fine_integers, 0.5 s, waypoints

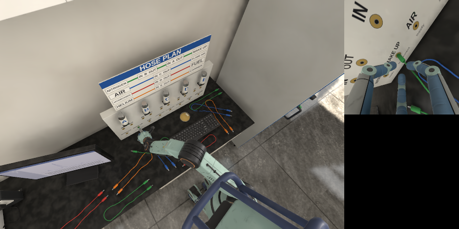R 646 263 104, 77 0 -64, -64 -1 -77, 26, tips 0 -21 147, 18 11 146, -18 11 146. Base. Camera 166 309 1216, 39 -26 -89, -54 -84 1
64591,26334,10367,-17075,16939,-8004,2608,0,-2139,14656,1786,1065,14647,-1800,1069,14649,0,0,0

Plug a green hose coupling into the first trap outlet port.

57523,26426,20105,-17091,16956,-8011,2837,0,-2235,14655,1973,1079,14665,-1905,1110,14635,-28,-6,2
